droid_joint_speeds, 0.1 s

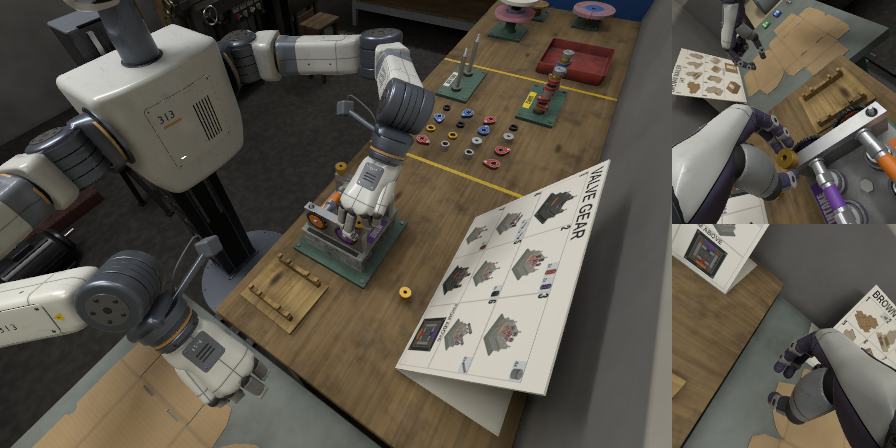R joints 105 65 -98 112 71 -67 49, 563 -284 137, 0 0 -100, 100 5 0, 24, tips 15 27 124, 23 66 126, 7 67 125, -9 40 66, -21 39 59. L joints 93 30 -79 85 112 -72 -35, 555 30 164, -1 1 -100, -2 100 1, 25, tips 13 -27 124, 24 -67 125, 6 -67 125, -10 -42 56, -22 -41 51. Torso joints 623. Camera 765 -271 657, -40 44 -80, 80 60 -6

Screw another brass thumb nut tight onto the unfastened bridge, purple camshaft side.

[0.00, -0.01, 0.00, -0.01, 0.00, 0.00, 0.00, 0.75, 0.000, 0.000, 0.000, 0.000, 0.000, 0.000, 0.000, 0.000, 0.000, 0.000, 0.000, 0.000, 0.000, 0.000, 0.000, 0.36, 0.22, -0.42, 0.74, -1.21, 0.50, 2.55, 0.71, 0.000, 0.000, 0.000, 0.000, 0.000, 0.000, 0.000, 0.000, 0.000, 0.000, 0.010, 0.010, 0.000, 0.010, 0.010, -0.002]
